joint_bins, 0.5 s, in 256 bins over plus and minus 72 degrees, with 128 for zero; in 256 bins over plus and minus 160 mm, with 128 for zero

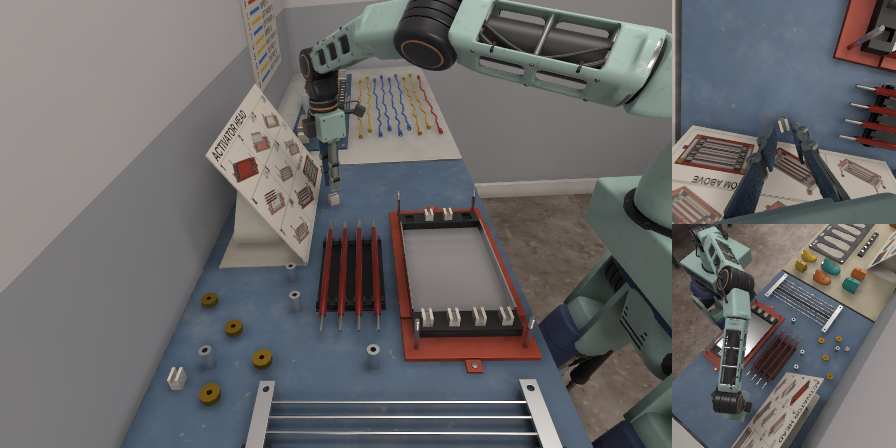R joints 23 74 -46 52 48 70 93, 534 -434 68, -1 1 -100, -45 89 1, 26. Torso joints 403. Base. Camera 451 459 564, 8 -82 -57, -100 -4 -8

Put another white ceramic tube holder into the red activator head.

128 129 128 128 128 127 129 49 128 128 128 128
